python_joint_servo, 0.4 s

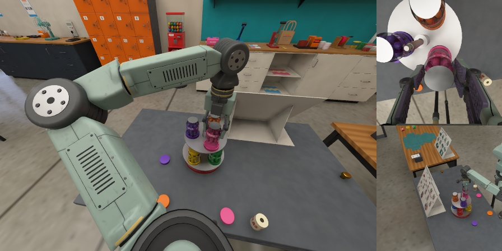R joints -45 115 65 118 56 98 -52, 563 -141 1028, 1 0 -100, -48 -88 0, 54. Torso joints 620. Base. Camera 239 -9 1355, 73 -8 -68, -11 -99 0
arm.servo_j([-0.786, 2.014, 1.142, 2.051, 0.984, 1.707, -0.908])
arm.gripper.move(0.054)
torso.move(0.620)
base.move(0.000, 0.000, 0.000)

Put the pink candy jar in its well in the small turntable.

arm.servo_j([-0.789, 2.005, 1.155, 2.068, 0.995, 1.692, -0.916])
arm.gripper.move(0.045)
